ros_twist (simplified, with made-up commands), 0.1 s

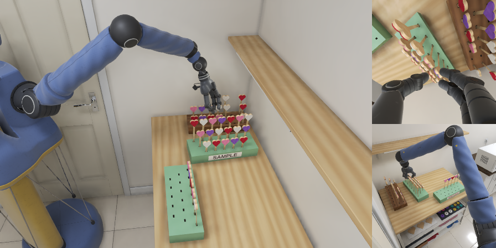R 634 -890 280, -2 -39 -92, 100 0 -2, 22, tips 0 -23 177, 15 22 178, -15 22 178. Base. Camera -531 -1324 1119, 70 37 -61, 47 -88 0

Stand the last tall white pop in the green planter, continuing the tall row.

twist: {linear: {x: 0.231, y: 0.029, z: -0.019}, angular: {x: 0.07, y: 0.03, z: 0.64}}
gripper: {position: 0.022}
thumb: {thumb_x: 0.000, thumb_y: 0.000, thumb_z: 0.000}
index: {index_x: 0.000, index_y: 0.000, index_z: 0.000}
middle: {middle_x: 0.000, middle_y: 0.000, middle_z: 0.000}
cmd_vel: {linear: {x: 0.000, y: 0.000}, angular: {z: 0.00}}
